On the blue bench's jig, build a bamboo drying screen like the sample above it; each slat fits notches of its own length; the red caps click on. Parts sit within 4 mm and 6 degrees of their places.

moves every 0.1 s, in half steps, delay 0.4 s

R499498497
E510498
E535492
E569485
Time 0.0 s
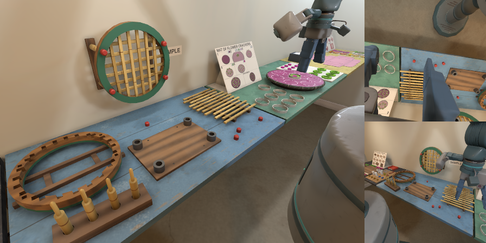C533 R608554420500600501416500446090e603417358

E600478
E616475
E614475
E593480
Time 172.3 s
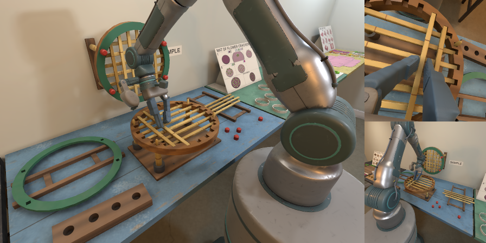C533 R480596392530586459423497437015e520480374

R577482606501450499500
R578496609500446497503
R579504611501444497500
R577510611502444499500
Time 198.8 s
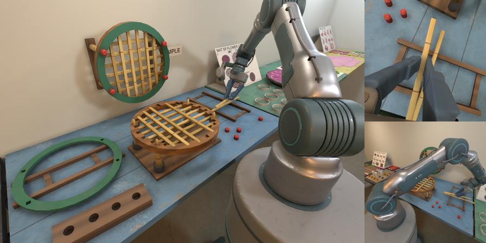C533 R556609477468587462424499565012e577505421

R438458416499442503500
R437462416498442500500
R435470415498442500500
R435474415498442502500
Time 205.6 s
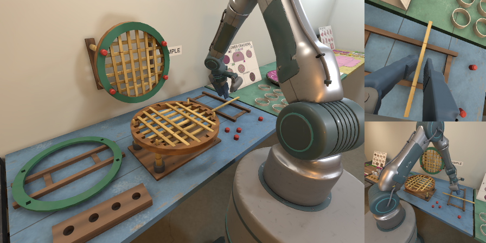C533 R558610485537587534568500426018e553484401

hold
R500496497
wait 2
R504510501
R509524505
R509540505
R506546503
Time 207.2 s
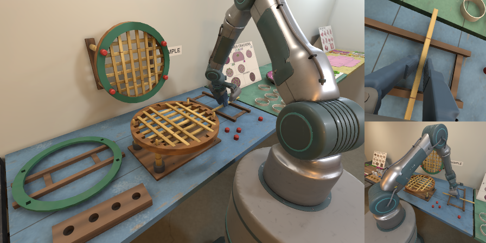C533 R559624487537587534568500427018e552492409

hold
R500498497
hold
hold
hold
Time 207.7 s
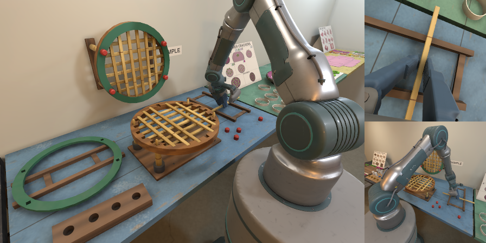C533 R558625487537587534568500427018e551493410

R500486497
R500470497
R495450493500502500500
R491436486500508500500
R476422467500520500500
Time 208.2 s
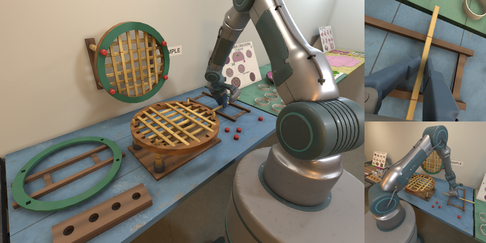C533 R558625487537587534568500427012e551493410

R461418447500532500500
R449420429498544499500
R441430417498554499500
R433440411498558499500
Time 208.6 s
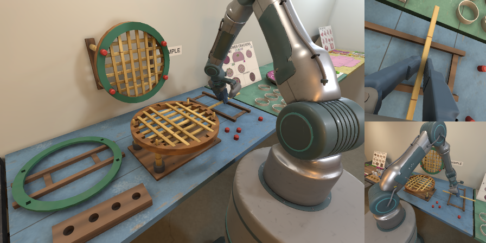C533 R558616486537587533566500425012e552488405

R432446407496558498500
R430452404496558499500
R426458403498558500500
R426466402498558500500
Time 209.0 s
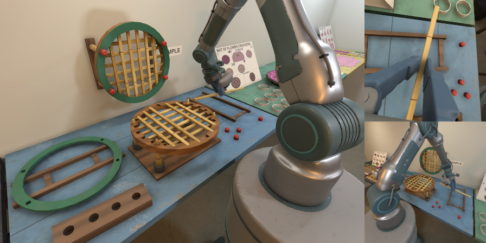C533 R548600472545587521541500409012e547480394

R424470400498560500500
R423474400498560500500
R422478399498558500500
R422486400496558501500
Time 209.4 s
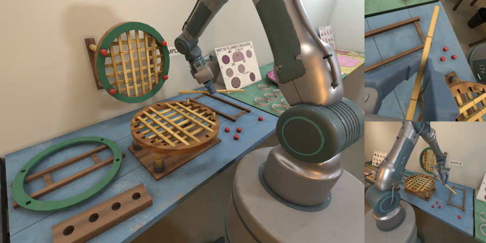C533 R532590452550587499500499400012e540477387

R421494400496558502500
R422506404498554501500
R431516410498544501500
R446530430499530501500
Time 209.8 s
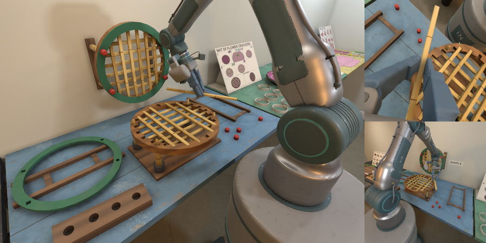C533 R516584431545587478458499409012e536476382

R464542454499518501500
R483540477
R496530492
R504514498
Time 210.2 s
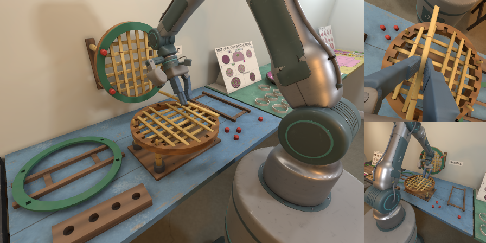C533 R499585411534586463428498431012e532476378

R503504500
hold
hold
hold
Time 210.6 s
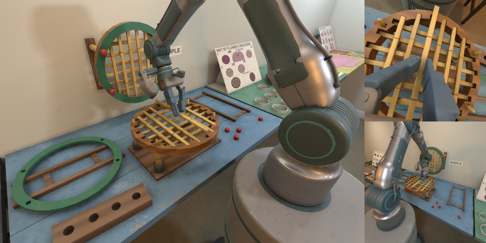C533 R494593405530586459423497437012e528478379

hold
R506498499
hold
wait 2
R501504498500500503500
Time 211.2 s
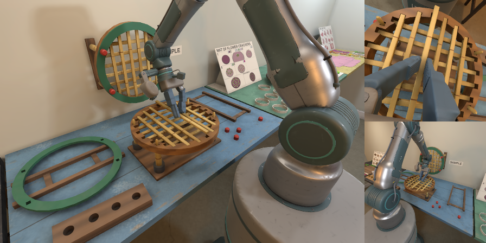C533 R494594405530586459423497437012e528478379

R503512497
R504514498500500503500
R503510500
R503508500
R501508498
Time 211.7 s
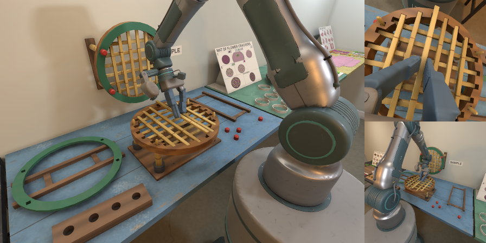C533 R495595405529587459423497437012e528478379

R501508498
R501508498
hold
hold
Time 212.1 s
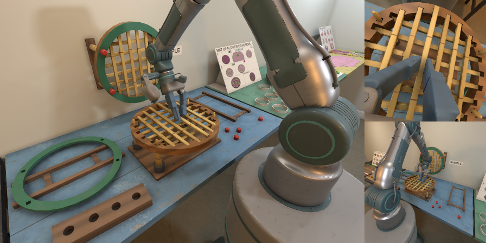C533 R495598405528587459423496437012e527479380

hold
R503498500500500500510
R503498500500500500503
R501498498
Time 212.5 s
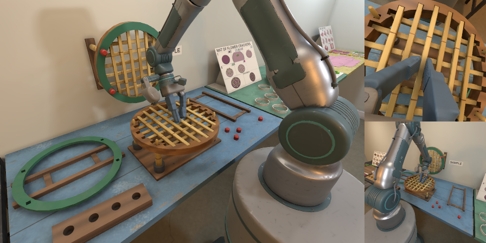C533 R495600405529587459423496437012e527480381

R500494497
R500484497
R501470498
R495462490500498500500
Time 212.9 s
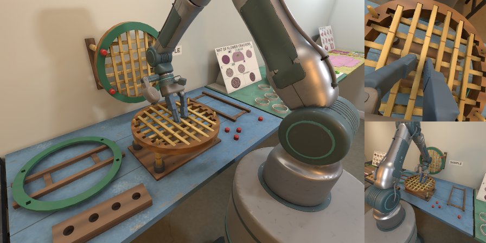C533 R495600405529587459423496437020e527480381

R480458478502496501500
R457464458503492503500
R434472439506486505500
R417482425509478508500
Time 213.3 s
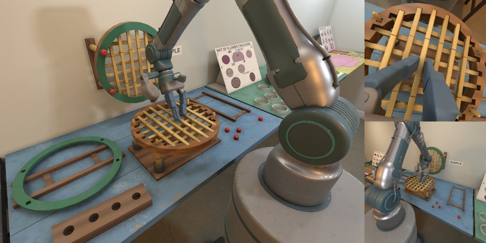C533 R494596405529587460423496437015e527479380

R412490418512470511500
R410494417512468513530
R411498418510468515500
R410500420509468516500
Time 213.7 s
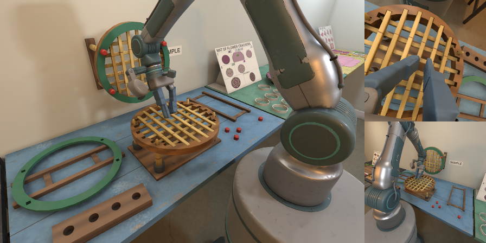C533 R483589394530589465429496430015e526475372

R409502419508466516500
R407504417507466517500
R407508418506468517500
R408510418506468519500
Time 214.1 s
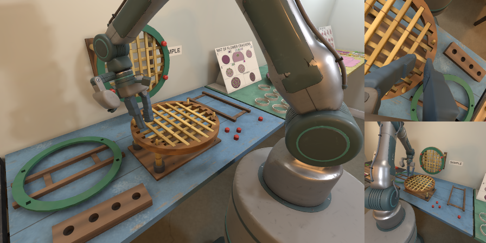C533 R466588378529593479445498416022e519475359

R408510417505466520500
R407512418505466519500
R406516419504468520500
R408520418500468518500
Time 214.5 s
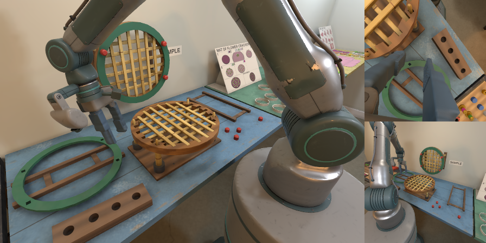C533 R443590358521598492471498404045e511478348

R411524419499470518500
R419530427500476516500
R434534441500486510500
R455536460500494506500
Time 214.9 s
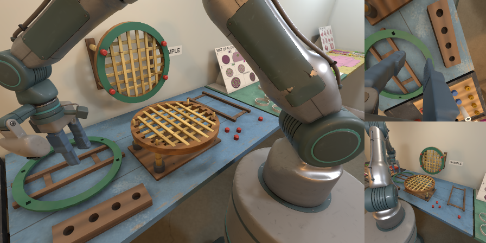C533 R423593340509600499496500400045e503484338

R480532482
R496520498
hold
R504500500
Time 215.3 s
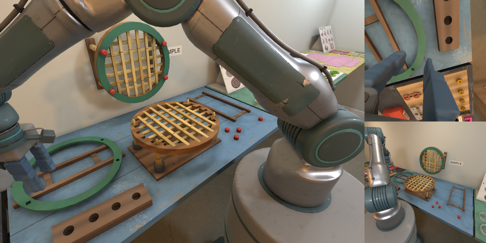C533 R407600325501600500511500401045e493494330

hold
hold
R502506500
R502520500
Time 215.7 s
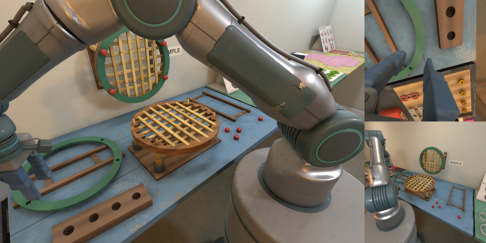C533 R405604324500600500511500401045e490498329

R504542500
R504556500
R504562500
R504558500
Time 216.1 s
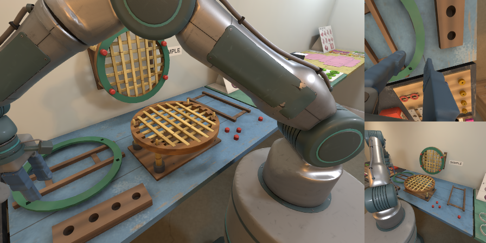C533 R405606324500600500511500401045e490498329

R504548502
R501534506
R501524506
R501518506
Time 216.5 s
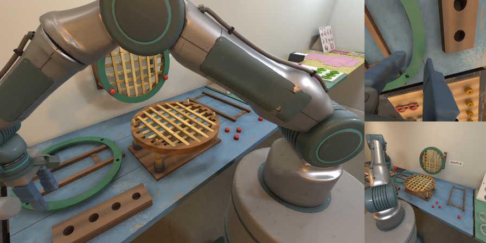C533 R405616324500600500511500401045e487503329

hold
R502500502
hold
R502496500500500500460
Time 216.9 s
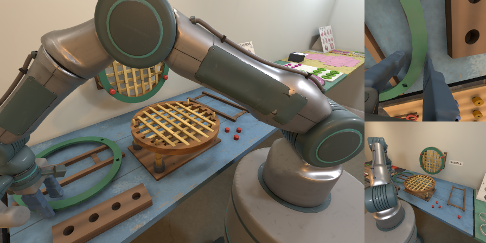C533 R405626325500600500511500401045e484507329

R502496498500500500460
R504498498500500500460
R504498498500500500469
hold
hold
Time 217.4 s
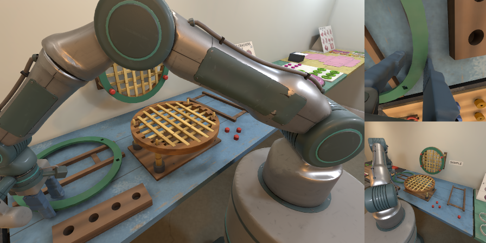C533 R405627325500600500511500401045e484508330

R502494500
R502490500502500500500
R502480502504500502500
R502468500
R504462500
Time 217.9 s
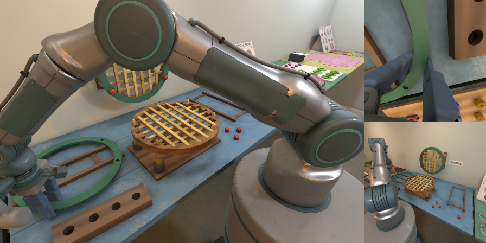C533 R405627325500600500511500401028e484508330

R504462500
R502470500
R502484500502500498500
hold
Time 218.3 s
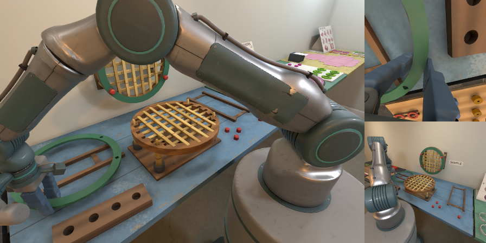C533 R405623325499600501511501401028e485506330

hold
hold
R502482498504500502500
R504464498
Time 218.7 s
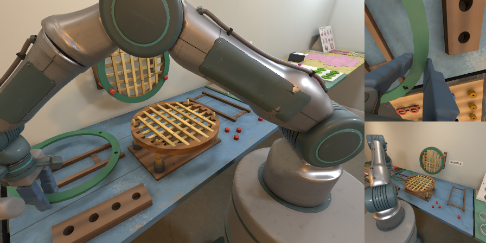C533 R405618326500600501511501401028e486504330

R514436497
R526416497
R547402497
R565402497
